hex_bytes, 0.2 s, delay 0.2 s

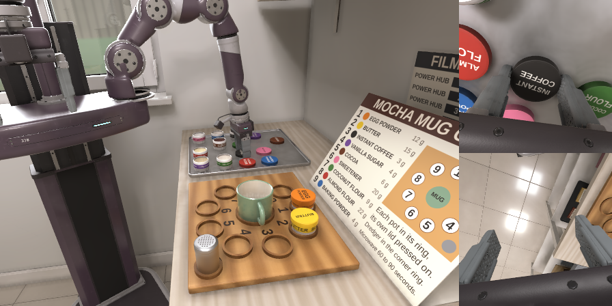R -326 106 441, 0 100 0, 80 0 61, 94. L 33 419 940, 7 100 2, -34 0 94, 58. Base. Camera 436, -2 41 91, 100 5 0

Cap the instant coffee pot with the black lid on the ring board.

7FE8078018008008000007D08526B27FA8007BA7DD800800800
